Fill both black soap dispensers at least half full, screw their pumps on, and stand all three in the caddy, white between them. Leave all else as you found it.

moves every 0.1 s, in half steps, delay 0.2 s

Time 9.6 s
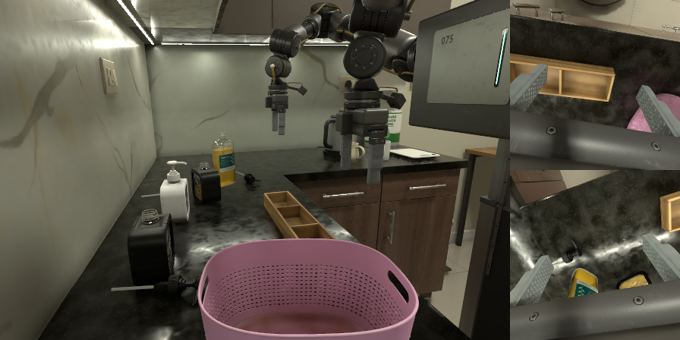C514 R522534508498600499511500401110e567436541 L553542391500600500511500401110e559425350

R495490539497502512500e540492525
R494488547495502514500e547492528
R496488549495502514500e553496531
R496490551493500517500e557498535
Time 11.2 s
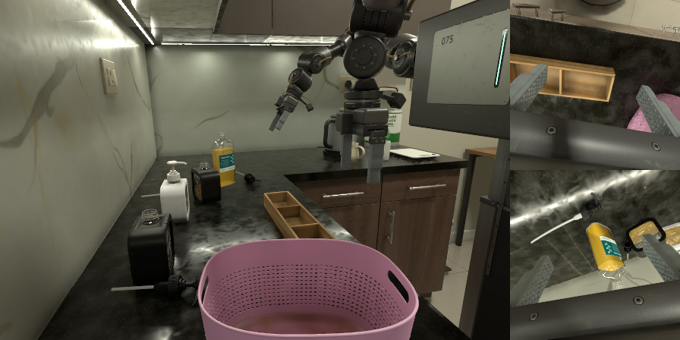C514 R520535536449583478518485403110e609448566 L553542392500600500511500401110e559425350

R475526464491492529500e514574517
R472520456492492527500e503568512
R471518448492490527500e495564509
R469514445494490527500e491562507
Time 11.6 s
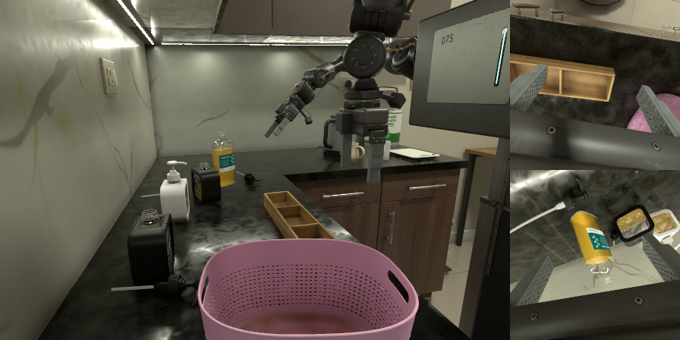C514 R516540531436570469526482405110e614462570 L553542392500600500511500401110e559425350

R467508441494490525500e478556502
R468506439496490522500e472548498
R468500439498490522500e470542497
R471496440500490522500
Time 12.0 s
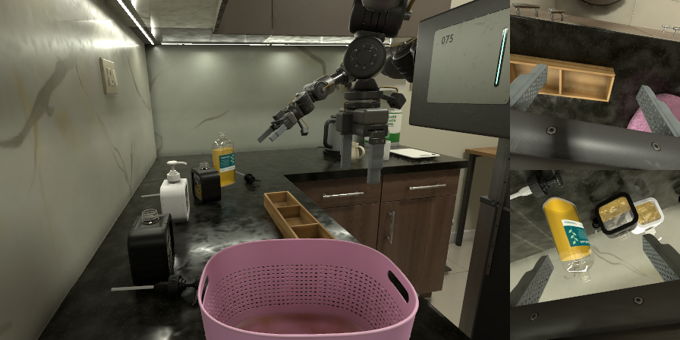C514 R509543520427557462535483408110e612475571 L553542391500600500511500401110e559425350

R471492444500490520500
R475492448502490518500e469526493
R478490452502492518500e465516491 Le496498502
R480488456503492516500
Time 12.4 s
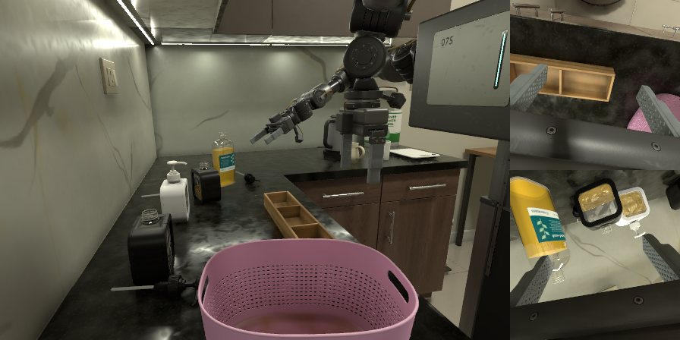C514 R503542508423546456544489411110e606482571 L553542391500600500511500401110e559425350

R478484458503492516500
R483486461503494514500
R487492471503496510500e475502494
R492492479503496508500e480498496
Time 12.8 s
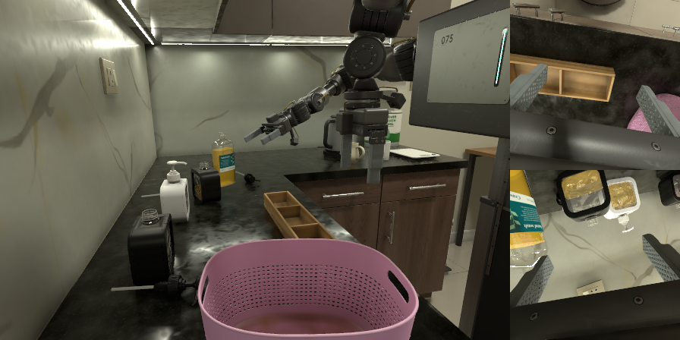C514 R499540500421539453549495413110e599485569 L553542391500600500511500401110e559425350

R493490485503498506500
R495496488502498504500
hold
hold
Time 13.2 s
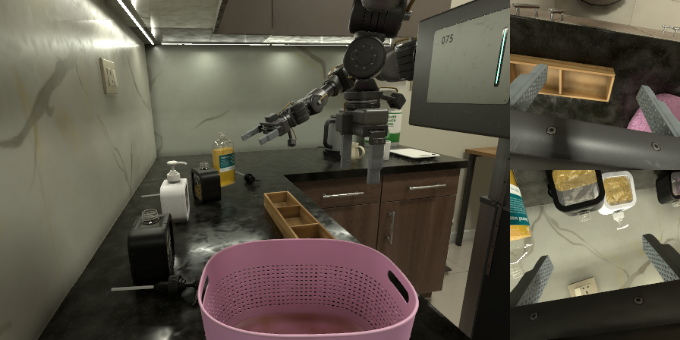C514 R498538496420536452551499414110e596486568 L553542391500600500511500401110e559425350

hold
R486506495500500500460 L486502499502486504460
R465514487500500500460 L468504497505468510460
R436528476500500500460 L441506493508444517460
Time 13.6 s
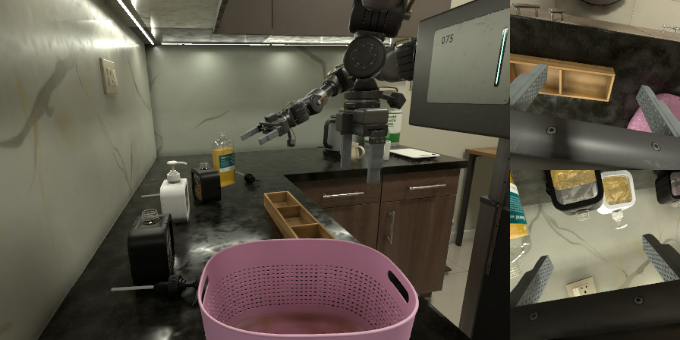C514 R497538496420536452552500414110e595486568 L553542391500600500512500401110e559425350

R411540468500500500464e410524460 L419508489510424525460e481532470
R398546465e401526451 L404510486513412529500
R398542465 L400510485515408529500
R421534473 L402510485517406531500e475546486
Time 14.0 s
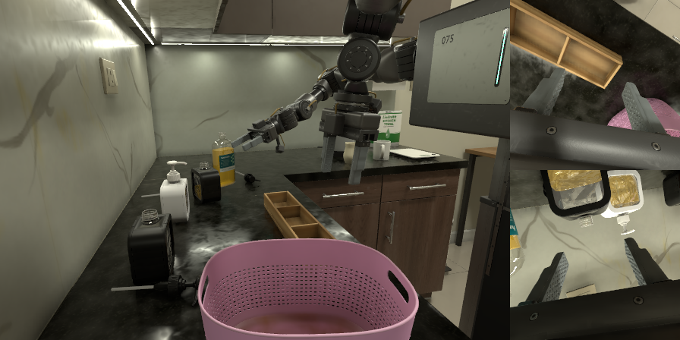C514 R484544491420536451552500415070e584490563 L541544390486599503550509414064e557428347

R446522483 L404508486521406530500
R475512492 L407508488527410532500
R492504497 L404506486533412533500
L404506486537414533500
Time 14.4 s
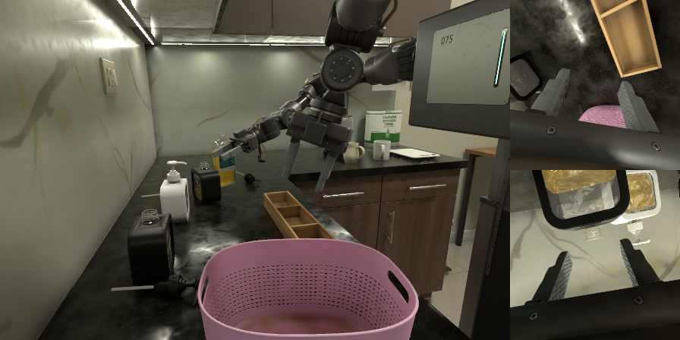C514 R469551486420536451552500415060e569494554 L521546388466594500587531462060e552437343

L402506487541416534500
L402506487545418534500
L404508486549422536500
L404506486553426535500e483556491
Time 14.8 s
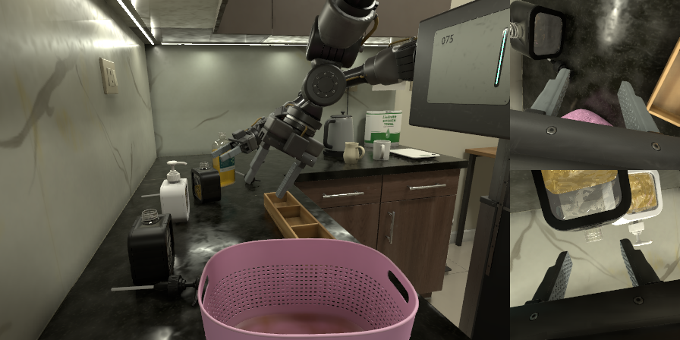C514 R469551486420536452552500414060e568495554 L502547385447585498582552524060e548446342

L407506488557428535500e485558491
L405504488563430537500
L405504488566434538500
L406504486566438538500
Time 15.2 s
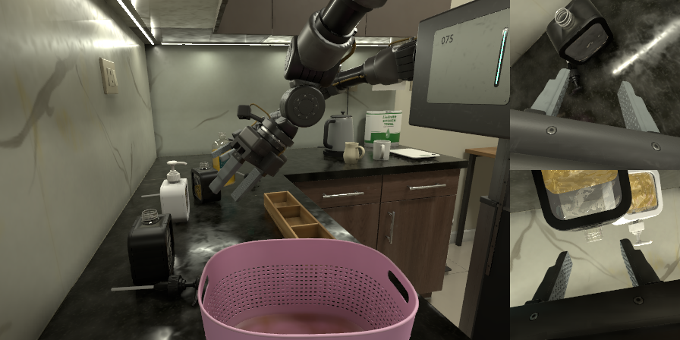C514 R469551486420536452552500414060e568495554 L483548383431572495543547577060e545456340

L412504486563442537500
L433502488551454530500
L453500492534468521500
L476500498517484513500
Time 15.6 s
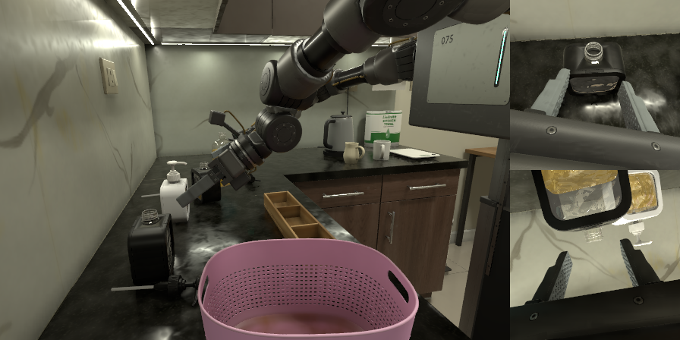C514 R469551486420536452552500414060e568495554 L466549380418556491498512599060e543471337

hold
L500500500
hold
hold
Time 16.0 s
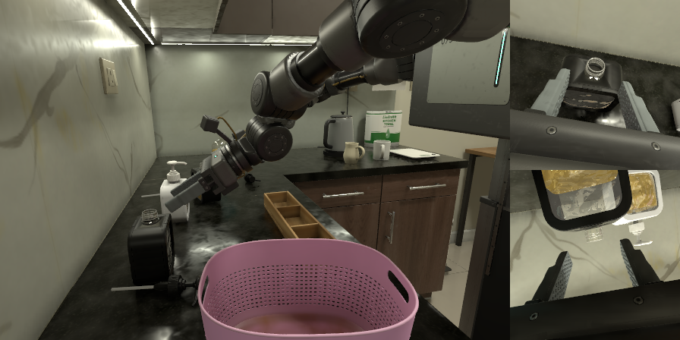C514 R469551486420536452552500414060e568495554 L461549379415551488487500599060e542477338

R489504493 L490504499
R479508488 L478512498
R466514479 L464522497502500500500
R457518474 L455526496
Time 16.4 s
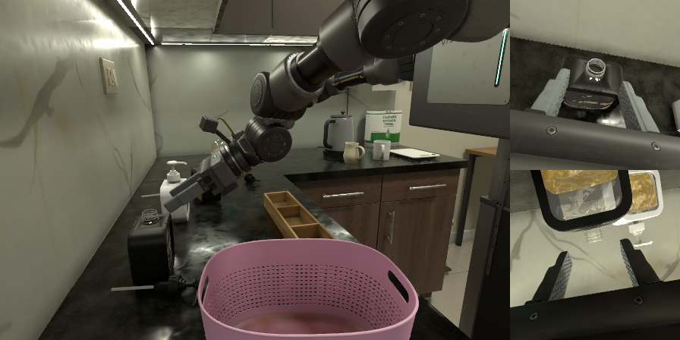C514 R468551485420536452552500414060e567495553 L460550379415551488487500599060e542478338

R455520472 L453526494
R462518475500502500500 L459522494
R474512484 L472514497
R485506491 L486510497
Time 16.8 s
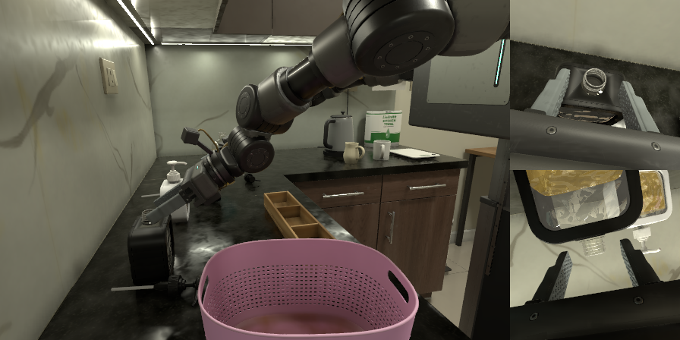C514 R460555481420536452552500414060e561498547 L451555378415551489487500599060e542482341

R494500497
L500500500
hold
hold
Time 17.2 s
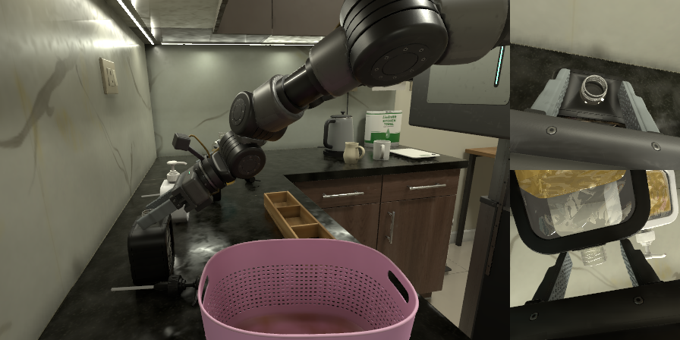C514 R457556479420536452551500414060e558500544 L448556378415551489487500599060e542485343

L500500500
R500500500500500500460 L500500500500502500460
R500500500500500500460 L500500500500502500460
R500500500500500500460 L500500500500500500460
R502498500500500500460 L500500500500500500460
R502498500500500500460e496494498 L500500500500500500465
R500500500500500500471
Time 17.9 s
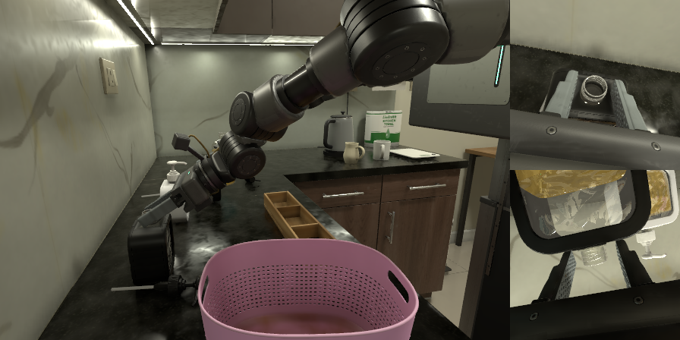C514 R457556479420536452551500414043e558500544 L448557378415551489487500599035e542485343

hold
hold
R500494500 L500494500
R500484500 L500484500
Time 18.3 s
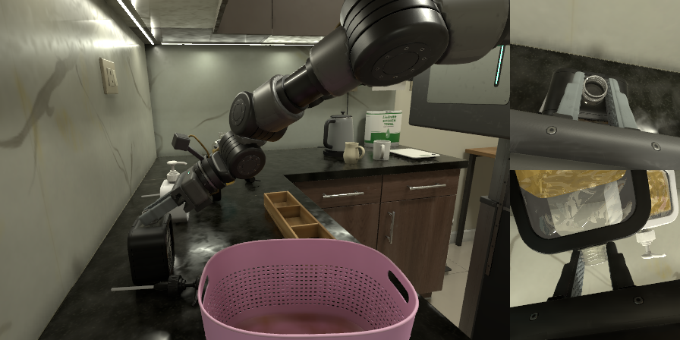C514 R457556479420536452551499414028e557499544 L448557378415551489487500599027e542485343

R509472493 L510474503500504500500
R524466480500498502500 L529468507500510500500e500458474
R545466462498494502500 L551468513500518500500
R560474449498492500500 L570476520500526500500
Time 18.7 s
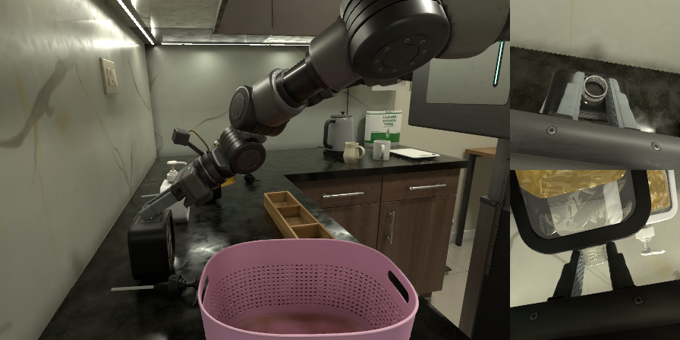C514 R458553478420536452551500414028e558498544 L449554378415552491489500599027e542483342

R569486440498492500500 L587488524500534498500e511470423
R572496433500492500500 L597496530500538498500e517480418
R571506437500492500500 L599500529502540498500e518498414
R561512446 L599504529502538500500e519506424
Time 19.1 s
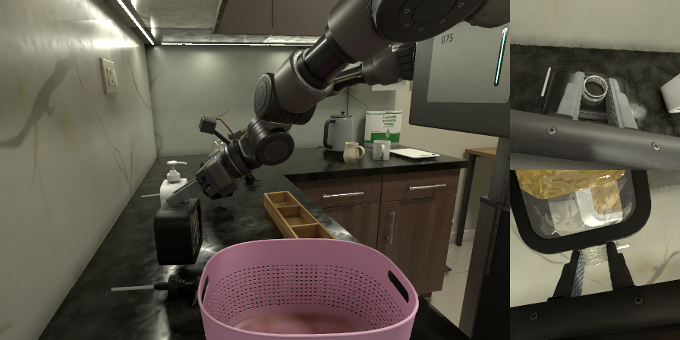C514 R469549468422535448555499416028e560496547 L463550382415552506508500600027e543474332

R547520462500496500500 L589506528502536502500e522524426
R530528475500496502500 L575514525500530502500e519534442
R515528487 L556522519500522502500e516548450
R507520493 L535530511500514502500e513548467
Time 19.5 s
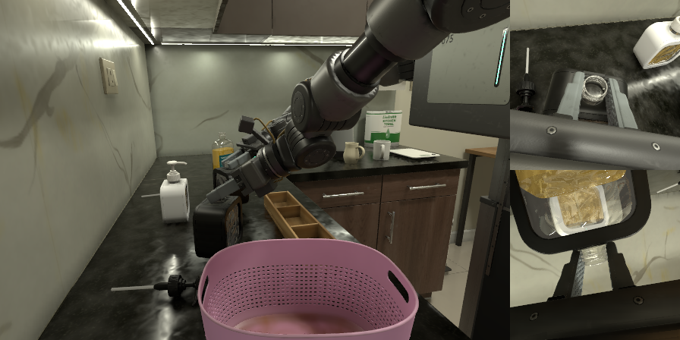C514 R480552459424536446558500418028e561499547 L482550388419552527532500595027e547475317

R502508500 L518528504502508502500
L508518501
L504510502500502500500
hold
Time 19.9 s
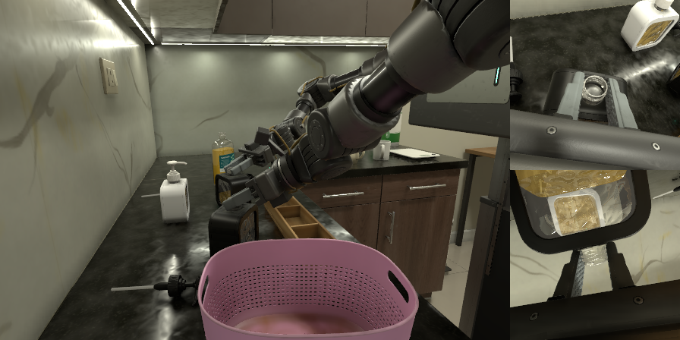C514 R481556458424535445559500419028e561502546 L488556390421551534540500592027e550483310

R500500500
hold
R500500500500500500500
R500500500500500500540 L500500498500500500540
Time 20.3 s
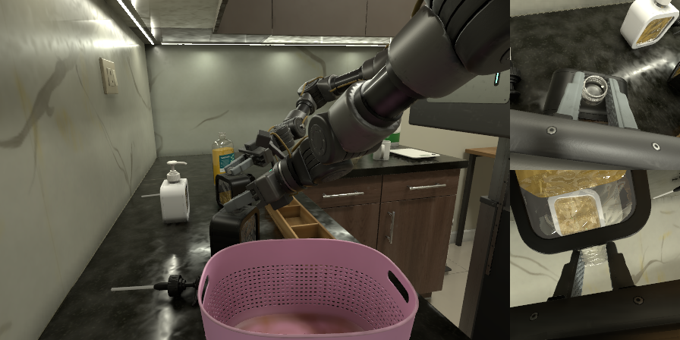C514 R481556458424535445558500419028e561502546 L488557390421551535540500591027e550484310

R500500500500500500540 L500500498500500500540
R502500500500500500540 L500500500500500500540
R502500500500500500540 L502500500500500500540
R500500500500500500540 L502500500500500500540
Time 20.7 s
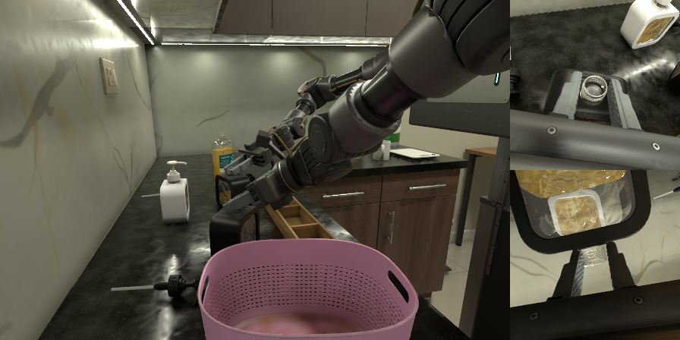C514 R481556458424536445558500419036e560502546 L488557390422551535540500591040e550484310

R500500500500500500528 L500500500500500500529
L500500500
hold
R502498502 L502498498
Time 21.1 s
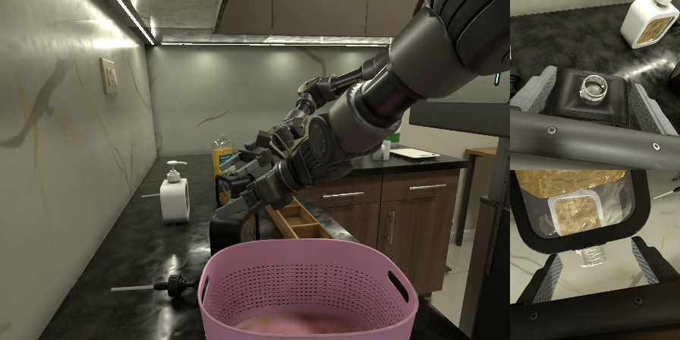C514 R481556458424536445558499419085e560502546 L488557390422551535540500591090e550484310

R515492511 L510492495
R528486526 L521486492502500502500
R539482555500498500500 L539476492507506507500e524518454
R544480584498496500500 L552470493511510513500e535538439
R541482605498494500500e580460563 L558474495514510519500e541560438
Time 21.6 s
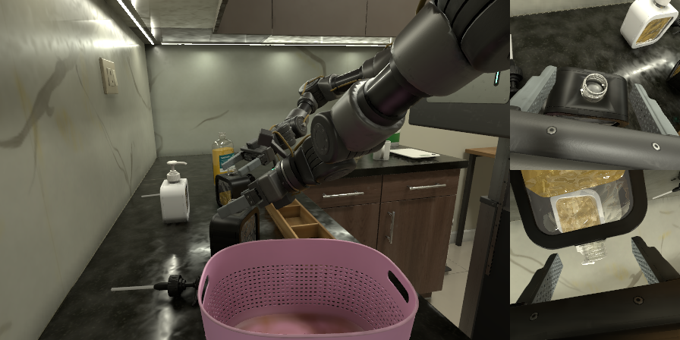C514 R484555460424536445558499419085e563501548 L490555389421551535540499591090e551483308

R536484613498492498500e581458557 L560482501512508521500e544588452
R527488620498492498500 L560498499510504521500e547612466
R523492622498492498500 L556512493508500523500e547618482
R521492625498492498500 L551526485506496522500
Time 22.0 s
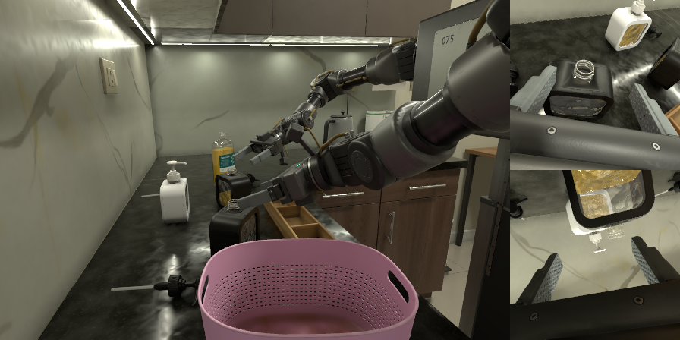C514 R492551479426535442561499421085e578494560 L501551389419540543546497589090e558494297

R519494625498494498500 L548538476506492522500
R513498625498494498500 L541546462506490522500
R504504618498494498500 L530550455508492521500
R488508610498492500500 L518542458508494517500
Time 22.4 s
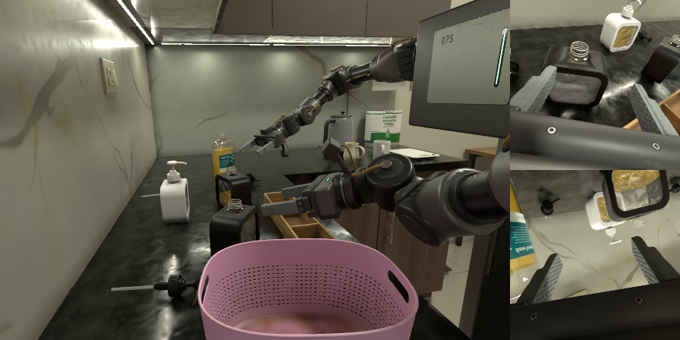C514 R496550503430536438565497424085e592488567 L511555386414527544545500589090e567516295

R470510593498492502500 L511530471507498511500e547546488
R446512573499490506500 L505516484
R430512552499490508500
R430512528501492508500 L500500500500500502500
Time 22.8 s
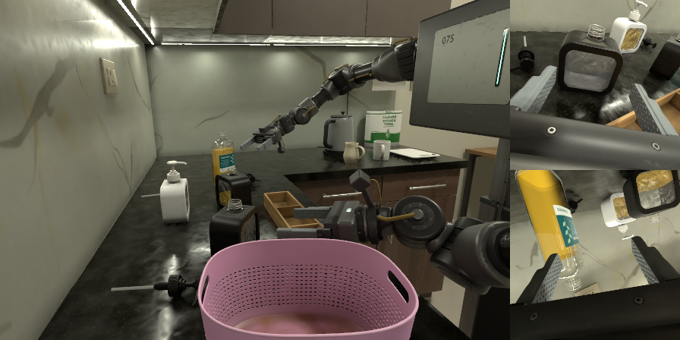C514 R495551525433535434569496428085e595488568 L516563379410515541542500591090e577529293

R443508511501496508500
R468502501
R490500499500500502500
hold
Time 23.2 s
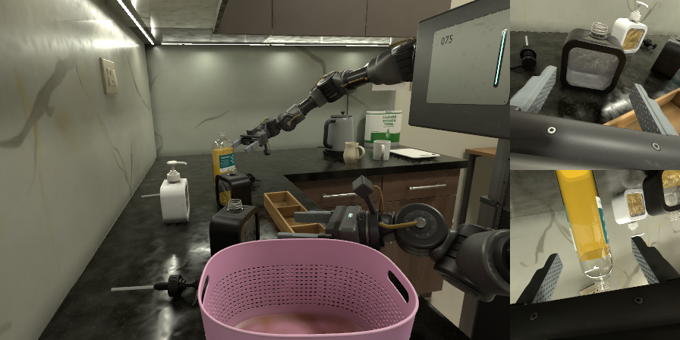C514 R482553532436531430573499432085e582495562 L516564378410514541542500591090e579531293

hold
hold
R491502493
R482506483
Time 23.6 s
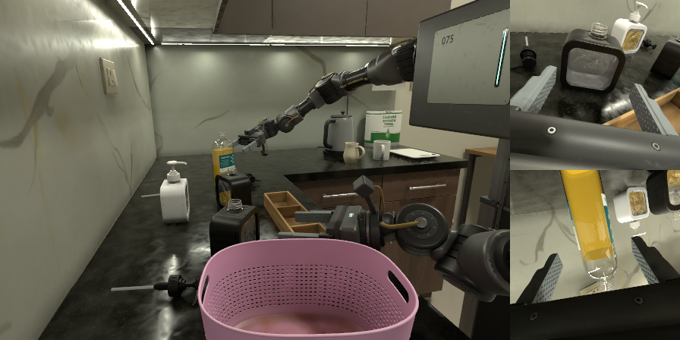C514 R481553532435531430573499432085e581496561 L516563378410513541542500591090e579531293

R471510468e470508483
R462516459e457512474
R458518456e461512473
R460518457
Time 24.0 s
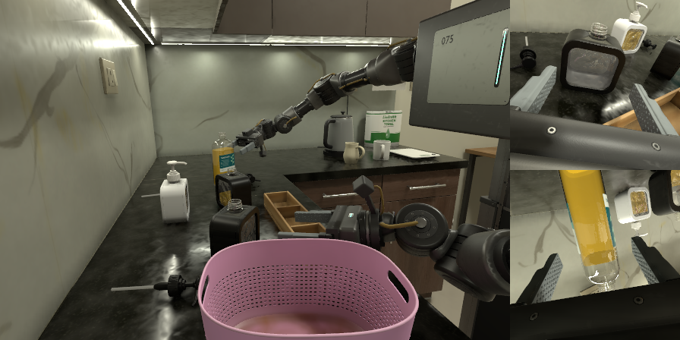C514 R478555530435531430573499432085e578498559 L516563378410514541542500591090e579531293

R467516463
R473512470
R480508480502502500500
R489504487
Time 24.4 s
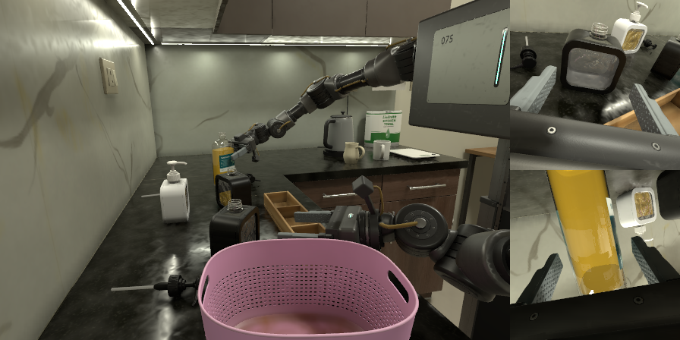C514 R470558521436531430573499432085e571501554 L516563378410514541542500591090e579531293

R495502492
hold
hold
hold
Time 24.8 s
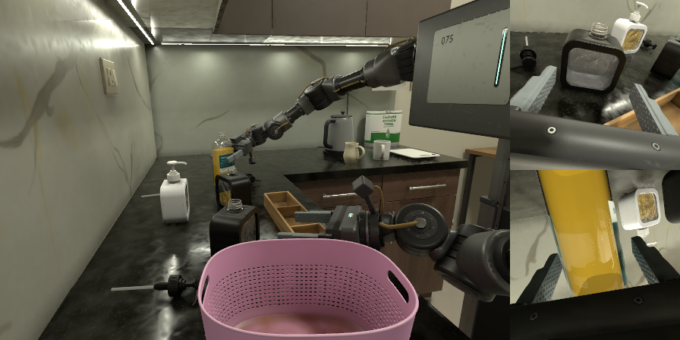C514 R467559518435531431573500432085e568502552 L516563378410514541542500591090e579531293

R500500500500500500460
R500500500500500500460
R500498500500500500460
R502498500500500500460
R502500500500500500460
R500500502500500500460
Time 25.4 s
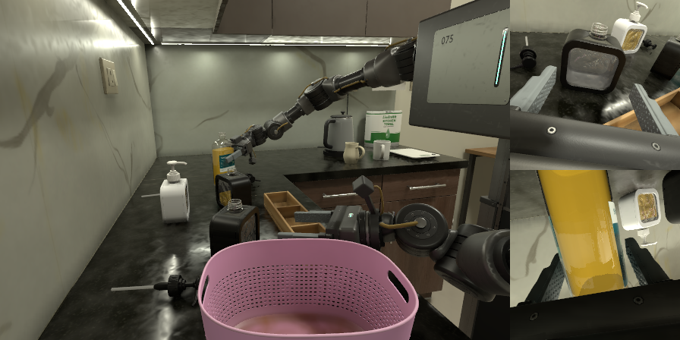C514 R467559518435531431573500432064e568502552 L516563378410514541542500591090e579531293

R500500502500500500490
R500500502498500500490
R500496500500500500490
R500486500500500500500
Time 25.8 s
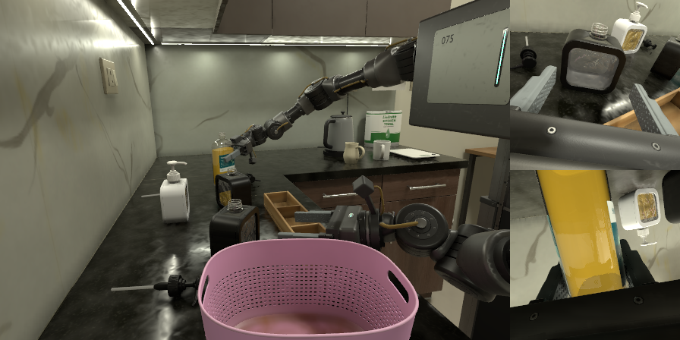C514 R467559518435531431573500432054e568502552 L516563378410514541542500591090e579531293

R500472496502500502500
R499458488505500508500
R500458474507498513500
R499466464512498519500
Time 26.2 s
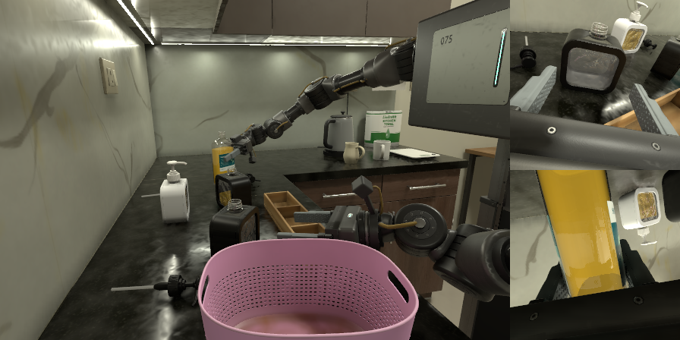C514 R467558518435532431573500431054e569500553 L516564378410514541542500591090e579531293

R496478452516496525500 L502500498
R495490444521496528500
R494498438523496530500e487498491
R496500434525498532500e479500486
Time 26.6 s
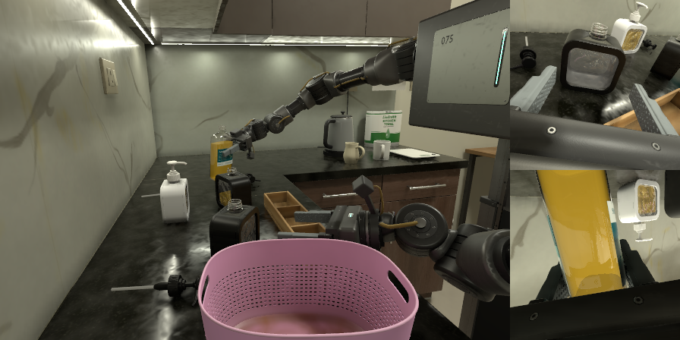C514 R466552512432529433573514433054e570496555 L516563378410514541542500591090e579531293

R496500434525498534500
R496502436527498532500
R494502436527498532500
R494502436527498532500
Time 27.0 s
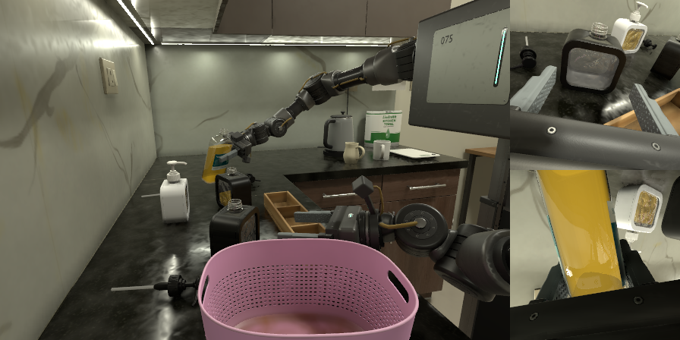C514 R465552500427525436568540439054e567497552 L516563378410514541542500591090e579531293

R494502434527498530500
R494502434527500530500
R496502436529500530500
R496502436529500530500e469514467
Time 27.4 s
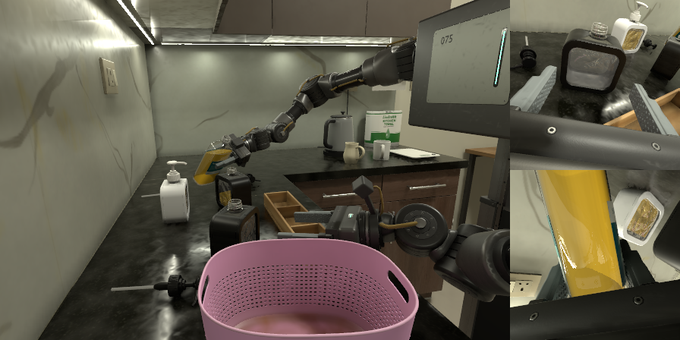C514 R463553487423521439557564449054e562499548 L516564378410514541542500591090e579531293

R497500446524500526500
R498500458518500520500
R500500474511500513500
hold
